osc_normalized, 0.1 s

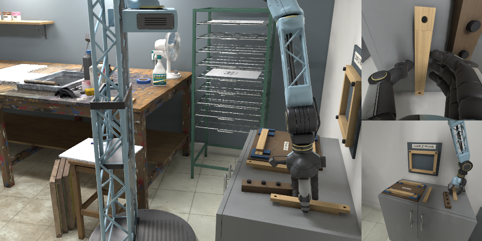R 570 -522 28, 16 0 -99, 35 94 5, 40, tips 0 -33 176, 30 30 178, 0 31 178, -30 30 178. Camera 125 -1502 641, 4 94 -33, 100 -5 0

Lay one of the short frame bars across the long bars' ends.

[0.001, 0.001, -0.002, 0.000, 0.000, 0.000, 0.53, 0.000, 0.028, 0.001, 0.000, -0.019, 0.000, 0.000, -0.019, 0.000, 0.000, -0.023, 0.000]
